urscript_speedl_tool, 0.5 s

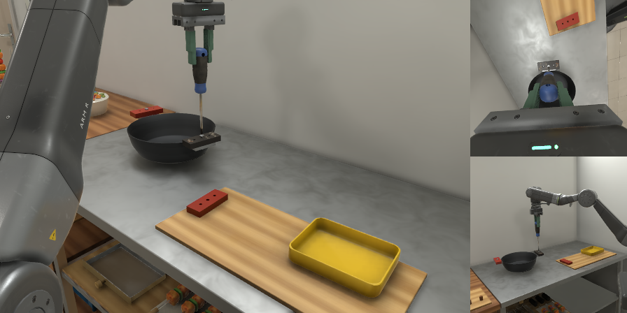R -79 162 908, 0 100 0, -79 0 -61, 32. Base. Camera 1312, 0 41 91, 100 -1 0

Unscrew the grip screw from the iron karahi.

speedl(in_tool([-0.002, 0.002, 0.000, 0.00, 0.00, 1.95]), a=5)
rq_move(202)
set_base([0.000, 0.000, 0.000])
